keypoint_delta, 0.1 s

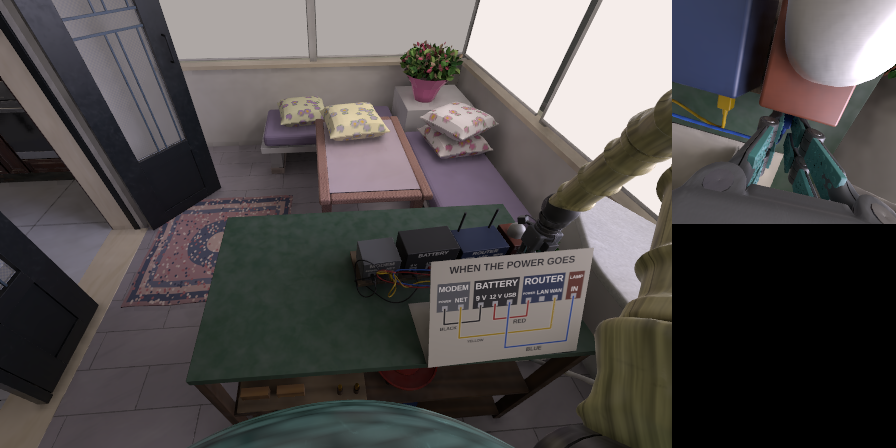R 608 785 614, 1 100 0, 99 -1 15, 12. Base. Head -12 45. Camera 852, 0 71 71, 100 0 0

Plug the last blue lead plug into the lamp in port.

R499501507505499502495499501 B500500500
